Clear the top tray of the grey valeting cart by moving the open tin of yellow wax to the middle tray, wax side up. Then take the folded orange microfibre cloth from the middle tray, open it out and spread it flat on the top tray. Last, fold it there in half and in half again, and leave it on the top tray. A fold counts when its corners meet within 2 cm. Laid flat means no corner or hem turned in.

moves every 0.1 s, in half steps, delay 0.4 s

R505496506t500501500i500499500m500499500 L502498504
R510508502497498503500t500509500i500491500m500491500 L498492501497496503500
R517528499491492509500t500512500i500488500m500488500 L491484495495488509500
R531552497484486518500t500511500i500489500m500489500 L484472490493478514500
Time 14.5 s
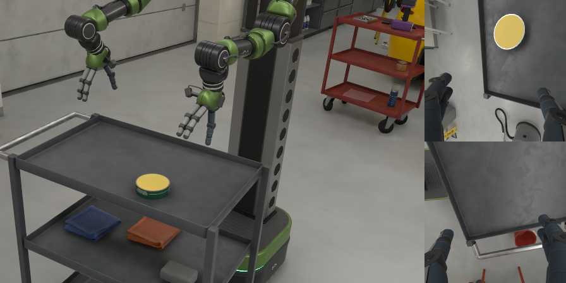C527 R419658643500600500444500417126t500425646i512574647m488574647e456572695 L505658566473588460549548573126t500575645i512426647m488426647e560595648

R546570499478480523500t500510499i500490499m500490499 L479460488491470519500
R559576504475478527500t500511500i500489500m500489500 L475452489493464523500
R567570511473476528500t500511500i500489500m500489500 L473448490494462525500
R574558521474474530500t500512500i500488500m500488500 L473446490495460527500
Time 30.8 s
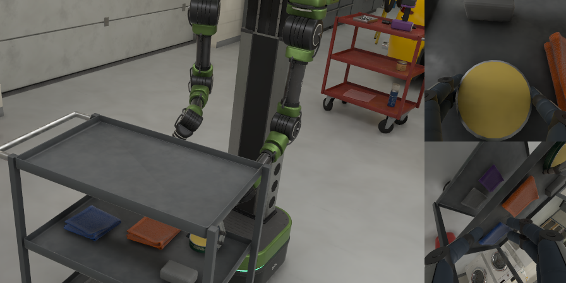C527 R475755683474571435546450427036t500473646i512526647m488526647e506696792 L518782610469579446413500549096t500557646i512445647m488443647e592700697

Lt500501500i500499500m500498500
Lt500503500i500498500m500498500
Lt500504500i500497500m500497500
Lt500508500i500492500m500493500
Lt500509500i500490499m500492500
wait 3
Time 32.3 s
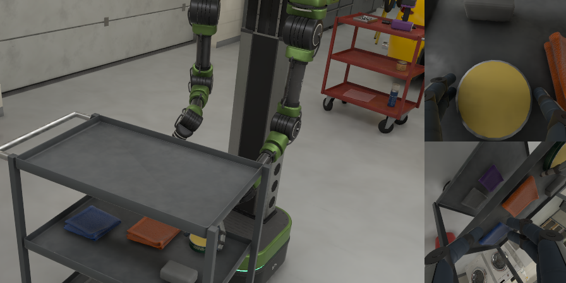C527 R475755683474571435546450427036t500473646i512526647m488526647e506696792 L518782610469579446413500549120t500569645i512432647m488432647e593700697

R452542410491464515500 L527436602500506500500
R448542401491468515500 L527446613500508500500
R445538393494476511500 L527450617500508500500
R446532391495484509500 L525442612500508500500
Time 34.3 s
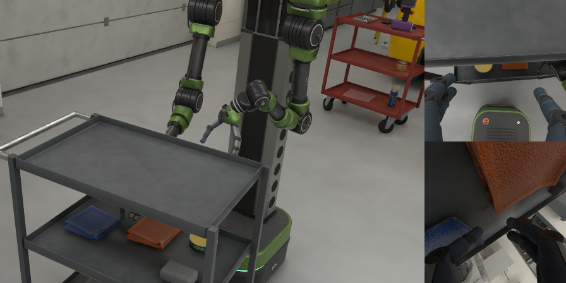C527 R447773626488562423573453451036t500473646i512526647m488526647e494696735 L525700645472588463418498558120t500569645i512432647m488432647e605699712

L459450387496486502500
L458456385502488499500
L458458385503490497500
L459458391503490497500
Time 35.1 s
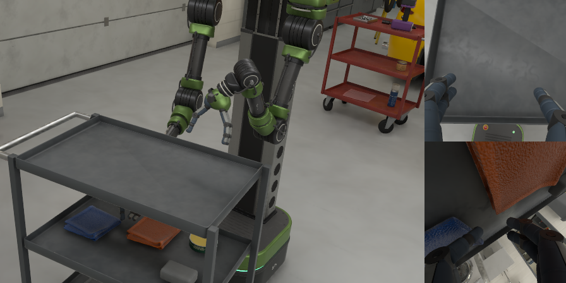C527 R447773626488562423573453451036t500473646i512526647m488526647e494696736 L513676611479590462412500547120t500569645i512432647m488432647e574693671

hold
hold
hold
hold
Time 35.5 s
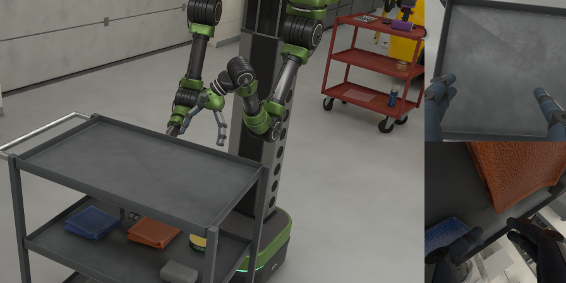C527 R447773626488562423573453451036t500473646i512526647m488526647e494696736 L508672599481591462410500544120t500569645i512432647m488432647e567686660

hold
R509510491 Lt500491500i500508500m500508500
R518522483 Lt500488500i500512500m500511500
R528532474 L501498502t500488500i500511500m500511500
R530536473 Lt500489500i500511500m500510500
R527526477 Lt500488500i500512500m500511500
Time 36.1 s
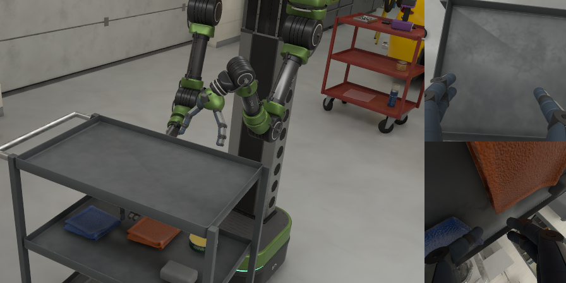C527 R447773626488562423573453451036t500473646i512526647m488526647e494696736 L508672599481591462410500544120t500569645i512432647m488432647e567686660

R524516485 Lt500488500i500512500m500511500
R520504491 Lt500489500i500512500m500511500
R516498493 Lt500488500i500512500m500511500
R511492495 Lt500488500i500512500m500511500
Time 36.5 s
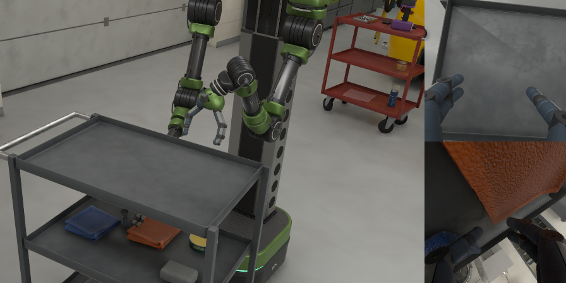C527 R451778622488562422573453451036t500473646i512526647m488526647e493694730 L508672599481591462410500544094t500556646i512445647m488444647e567686660

R507488497 Lt500488500i500512500m500512500
R504484500 Lt500495500i500505500m500511500
R504484500 Lt500495500i500505500m500506500
R504484500 Lt500498500i500501500m500501500
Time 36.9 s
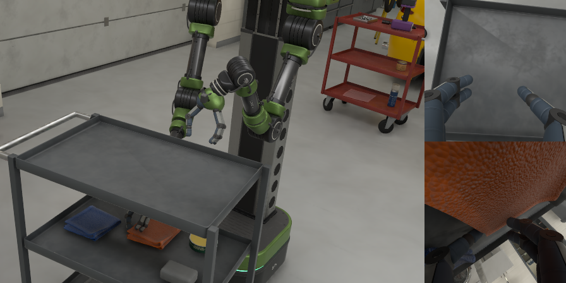C527 R454780619488562423573453451036t500473646i512526647m488526647e494693726 L508672599481591462410500544066t500542646i512459647m488458647e567686660

R505484498 Lt500493499i500505499m500503499
R508486498 Lt500499500i500501500m500501500
R510488498 Li500502500m500502500
R512490497 Lm500501500
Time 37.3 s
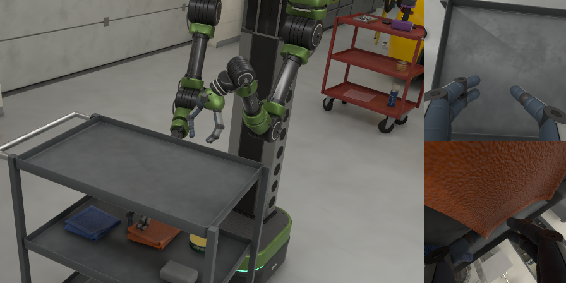C527 R455778619488562423573453451036t500473646i512526647m488526647e494693727 L508672599481591462410500544046t500532646i512469647m488470647e567686660

R512492497
hold
R504496498
hold
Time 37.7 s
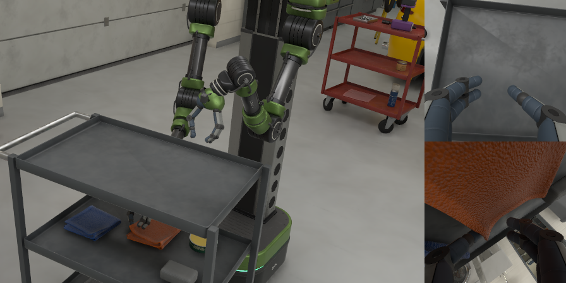C527 R457776618488562423573453451036t500473646i512526647m488526647e495694728 L508672599481591462410500544040t500528646i512471647m488471647e567686660

hold
hold
hold
hold
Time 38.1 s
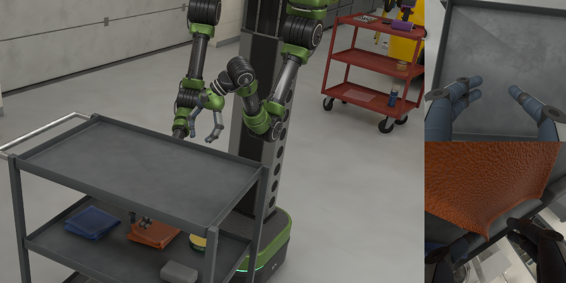C527 R458775618488562423573453451036t500473646i512526647m488526647e495694728 L508672599481591462410500544040t500529646i512472647m488472647e567686660

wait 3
R497498503t500505500i500495500m500495500
R495500504
R495502504t500505500i500494500m500494500
R495502504t500505500i500494500m500494500
R495500504t500505500i500494500m500494500
R496500506t500505500i500494500m500494500
R496502506t500505500i500494500m500494500
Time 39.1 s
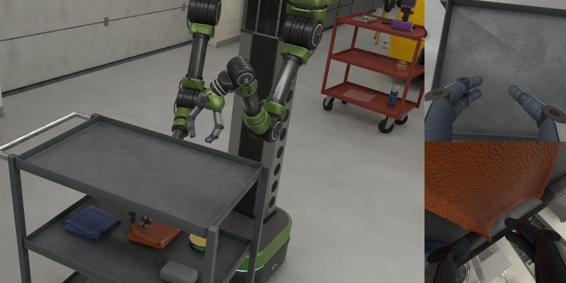C527 R458775618488562423573453451028t500477646i512522647m488522647e495694728 L508672599481591462410500544040t500529646i512472647m488472647e567686660

R495502504t500505500i500494500m500494500
R495502504t500505500i500494500m500494500
R495500504t500505500i500494500m500494500
R495502504t500505500i500494500m500494500
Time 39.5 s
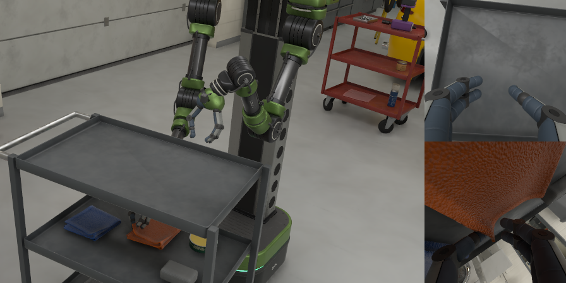C527 R457775618488562423573453451016t500482646i512515647m488515647e495694728 L508672599481591462410500544040t500529646i512472647m488472647e567686660

R495502504t500505500i500494500m500494500
R495502504t500505500i500494500m500494500
Rt500506499i500494499m500493499
R498500505t500505499
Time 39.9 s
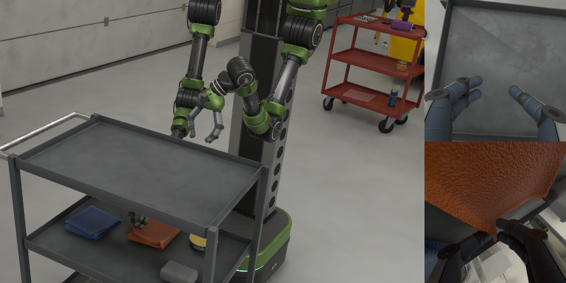C527 R456776619488562423573453451003t500488646i512509647m488509647e495694728 L508672599481591462410500544040t500529646i512472647m488472647e567686660

Rt500512494i500490495m500489495
Rt500522488i500483491m500482490
Rt500528483i500478488m500476487
Ri500478488m500477487
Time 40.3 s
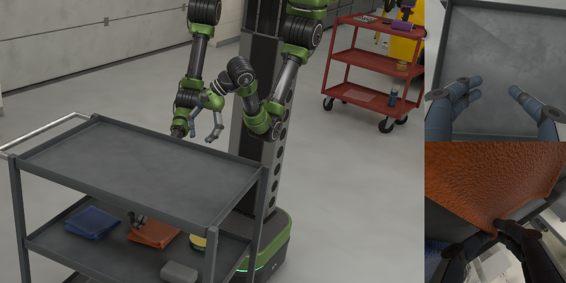C527 R455777619488562423573453451000t500490647i512505648m488506648e494694728 L508672599481591462410500544040t500529646i512472647m488472647e567686660

R500498500
hold
R502496504
R510486522
R521474545
R534458570
R543448590
R547442604501502502500
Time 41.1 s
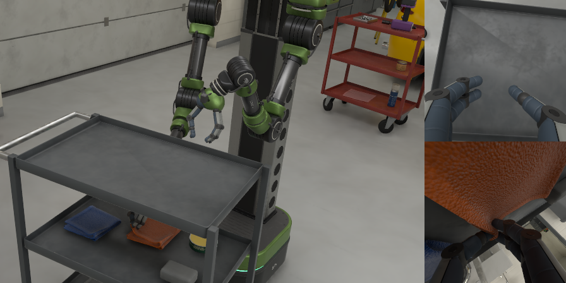C527 R455777620488562423573453451000t500492646i512503647m488505648e494694729 L508672599481591462410500544040t500529646i512472647m488472647e567686660

R544440610503504501500
R538438612503506503500
R532438613506510504500
R526438614509514505500
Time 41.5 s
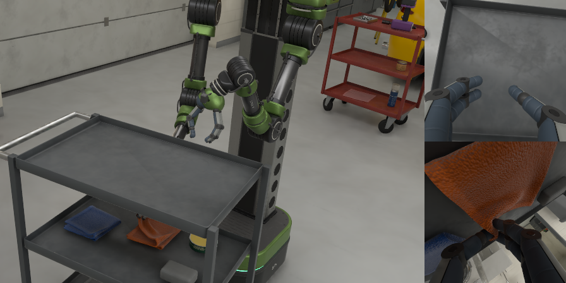C527 R460771630488562423573453451000t500492646i512503647m488504648e499699744 L508672599481591462410500544040t500529646i512472647m488472647e567686660

R518436613511516506500
R513426606513518505500
R508414595514520502500
R506396570513520500500
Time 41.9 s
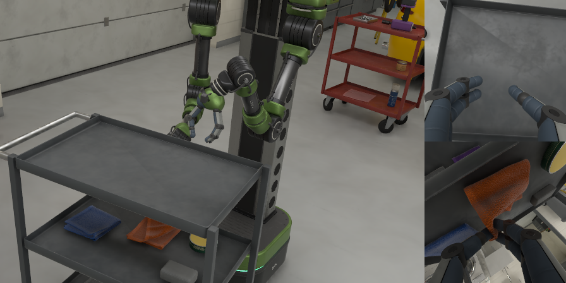C527 R467760650485564425572455447000t500492646i512503647m488504648e504700766 L508672599481591462410500544040t500529646i512472647m488472647e567686660

R501382546513518500500
R499372522513514499500
R498368505509510496500
R498366496499504498500
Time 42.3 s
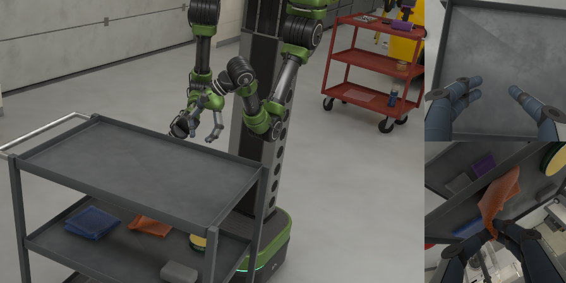C527 R470747669475569432567462437000t500492646i512503647m488504648e505699781 L508672599481591462410500544040t500529646i512472647m488472647e567686660

R497366493492498502500
R496368491485492507500
R495372485481490511500
R494376472481488515500
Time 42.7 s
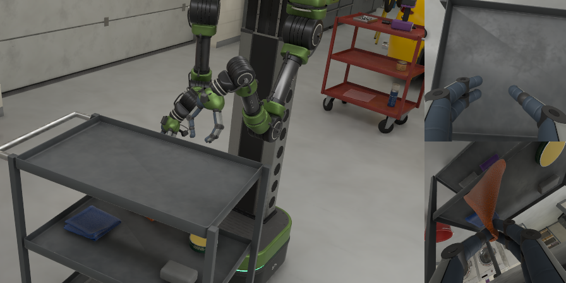C527 R470726675471574440561466428000t500492646i512503647m488504648e505699779 L508672599481591462410500544040t500529646i512472647m488472647e567686660

R492380458485488520500
R488386440491488524500
R486396425496490526500
R485404414501492526500
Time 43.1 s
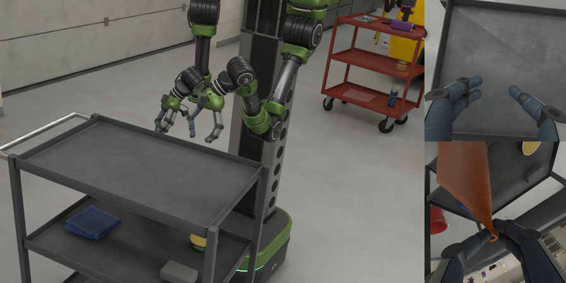C527 R469702673471569434564463433000t500492646i512503647m488504648e504700773 L508672599481591462410500544040t500529646i512472647m488472647e567686660

R485408410503492525500
R485410406506494522500
R485410406506494517500
R484408406507496515500
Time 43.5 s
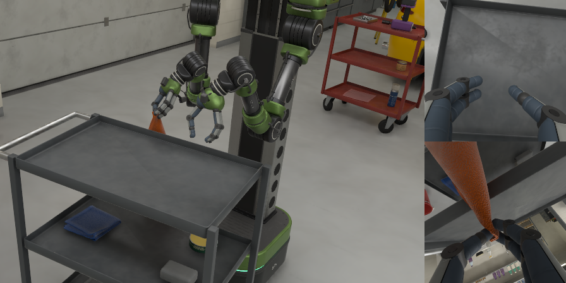C527 R467682663467561427573468440000t500492646i512503647m488504648e503700757 L508672599481591462410500544040t500529646i512472647m488472647e567686660

R485406410508494512500
R487404414507494510500
R491400418506494508500
R494394424506492508500
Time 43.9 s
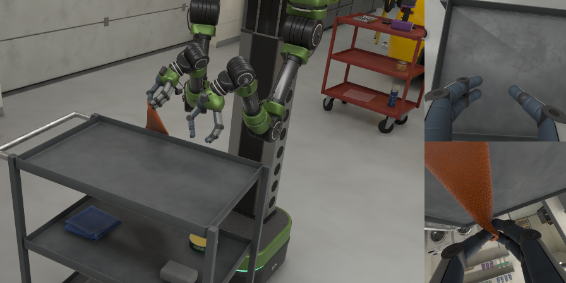C527 R464666646462558428579480442000t500492646i512503647m488504648e502696732 L508672599481590462410500544040t500529646i512472647m488472647e567686660

R498390428506492508500
R501386434505490506500
R505384438503490507500
R505382445502488508500
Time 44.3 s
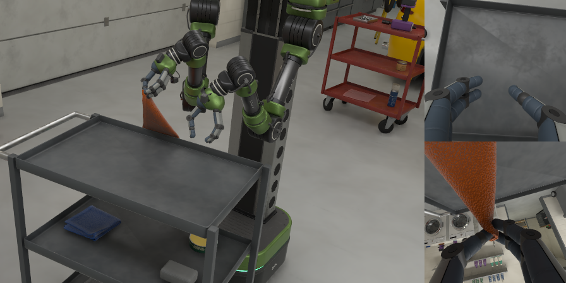C527 R461649630461559430582488444000t500492646i512503647m488504648e501684709 L508672599481591462410500544040t500529646i512472647m488472647e567686660

R508386450500486509500
R506404460498486510500
R506426469496488511500
R503458483497494508500
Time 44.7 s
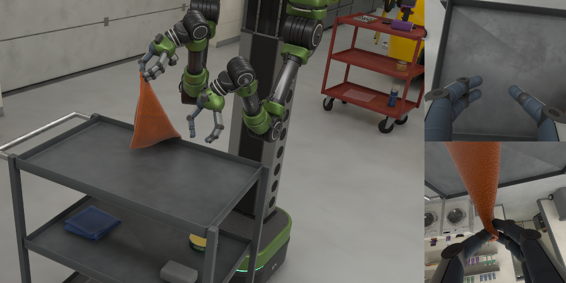C527 R461630617462561430586494449000t500492646i512503647m488504648e500669691 L508672599481591462410500544040t500529646i512472647m488472647e567686660

R502480495
hold
hold
hold
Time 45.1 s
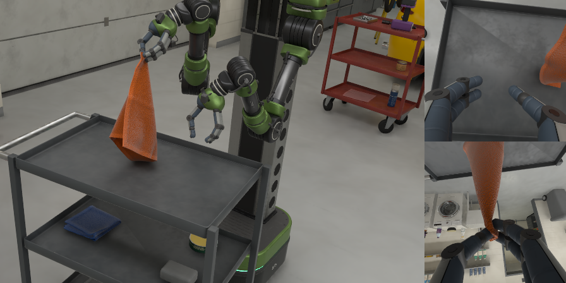C527 R462612609465559427590499455000t500492646i512503647m488504648e500655682 L508672599481591462410500544040t500529646i512472647m488472647e567686660

hold
R500500504
hold
hold
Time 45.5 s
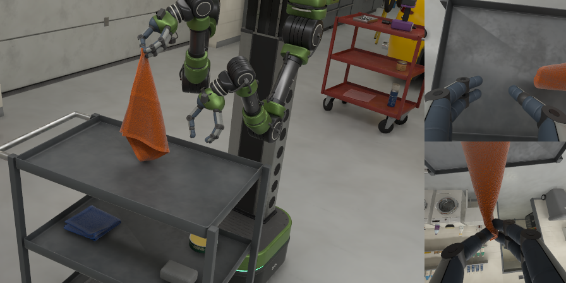C527 R462610608464557426590500456000t500492646i512503647m488504648e500654681 L508672599481591462410500544040t500529646i512472647m488472647e567686660

hold
R500498504
hold
hold
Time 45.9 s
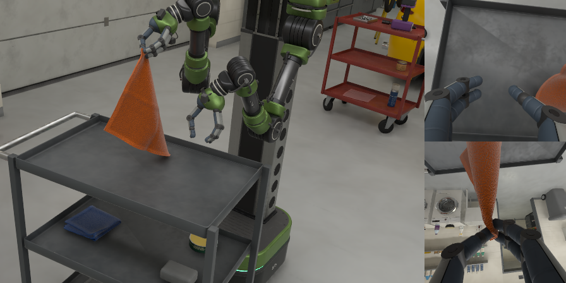C527 R462610608464557426590500456000t500492646i512503647m488504648e500654681 L508672599481591462410500544040t500529646i512472647m488472647e567686660

hold
hold
hold
hold
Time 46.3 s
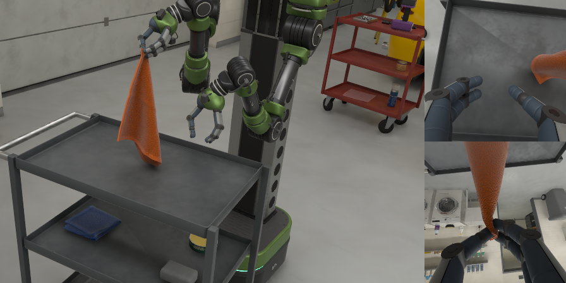C527 R462610608464557426590500456000t500492646i512503647m488504648e500654681 L508672599481591462410500544040t500529646i512472647m488472647e567686660

hold
hold
hold
hold
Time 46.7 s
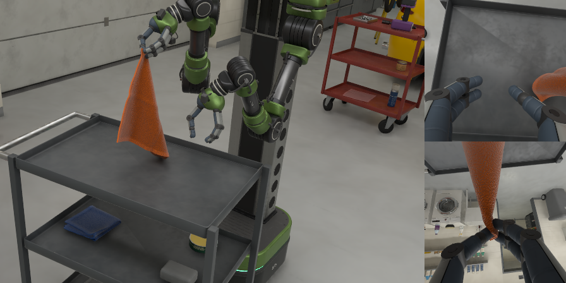C527 R462610608464557426590500456000t500492646i512503647m488504648e500654681 L508672599481591462410500544040t500529646i512472647m488472647e567686660

hold
hold
hold
hold
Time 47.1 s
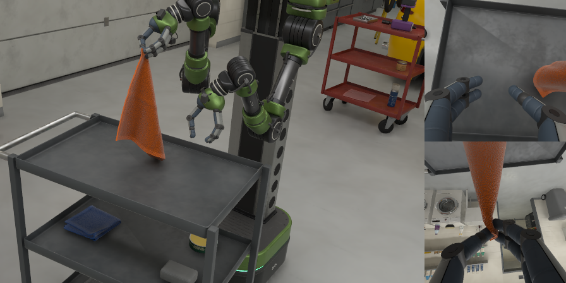C527 R462610608464557426590500456000t500492646i512503647m488504648e500654681 L508672599481591462410500544040t500529646i512472647m488472647e567686660

hold
hold
hold
hold
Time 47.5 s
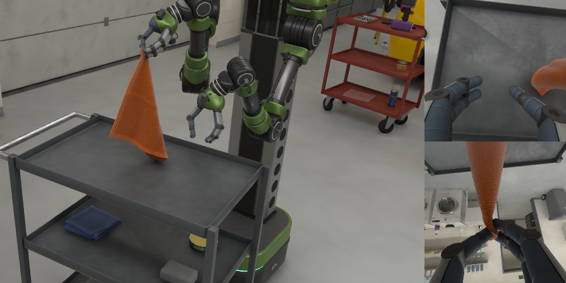C527 R462610608464557426590500456000t500492646i512503647m488504648e500654681 L508672599481591462410500544040t500529646i512472647m488472647e567686660

hold
hold
hold
hold
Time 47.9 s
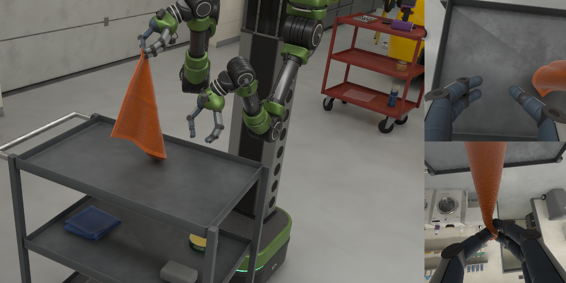C527 R462610608464557426590500456000t500492646i512503647m488504648e500654681 L508672599481591462410500544040t500529646i512472647m488472647e567686660

hold
hold
hold
hold
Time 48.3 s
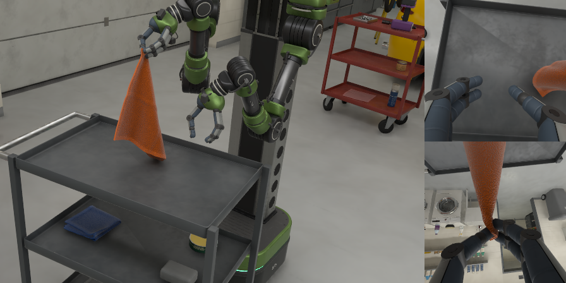C527 R462610608464557426590500456000t500492646i512503647m488504648e500654681 L508672599481591462410500544040t500529646i512472647m488472647e567686660

hold
hold
hold
hold
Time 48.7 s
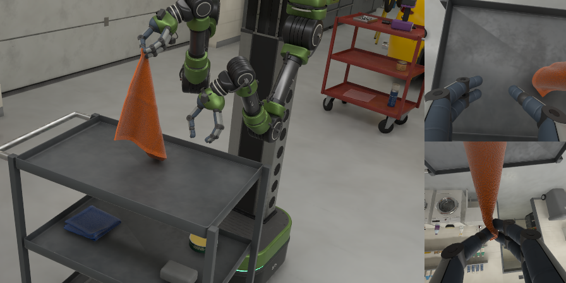C527 R462610608464557426590500456000t500492646i512503647m488504648e500654681 L508672599481591462410500544040t500529646i512472647m488472647e567686660

hold
hold
hold
hold
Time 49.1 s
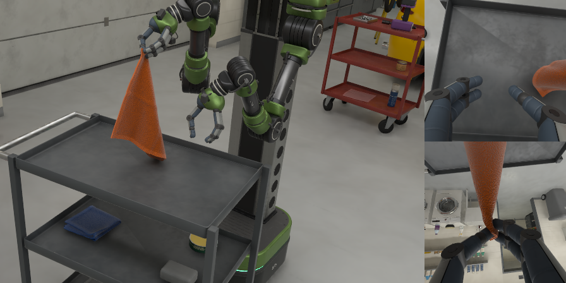C527 R462610608464557426590500456000t500492646i512503647m488504648e500654681 L508672599481591462410500544040t500529646i512472647m488472647e567686660

hold
hold
hold
hold
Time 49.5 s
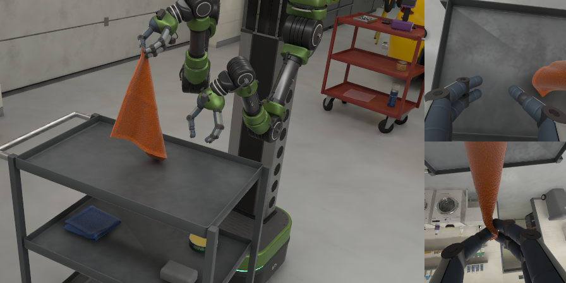C527 R462610608464557426590500456000t500492646i512503647m488504648e500654681 L508672599481591462410500544040t500529646i512472647m488472647e567686660

hold
hold
hold
hold
